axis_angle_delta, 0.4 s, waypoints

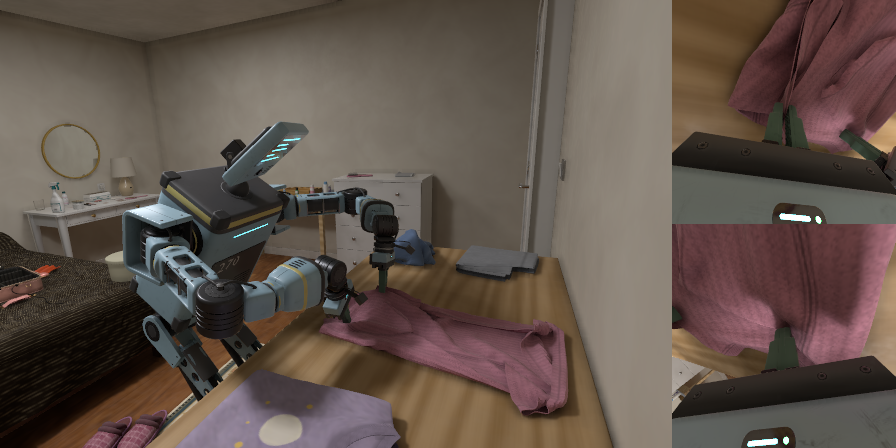R 491 6 798, 1 44 -90, 1 -90 -44, 0. L 545 180 833, 2 -21 -98, 5 -98 21, 6. Base. Camera 915 -903 1333, -43 87 -24, 90 43 -4

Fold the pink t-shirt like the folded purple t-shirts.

right position: -0.1 -0.2 -0.5; rotation: -0.85 0.51 -0.11 0.8
left position: 0.0 0.8 0.6; rotation: -1.00 -0.08 0.05 16.1; gripper: 0.2
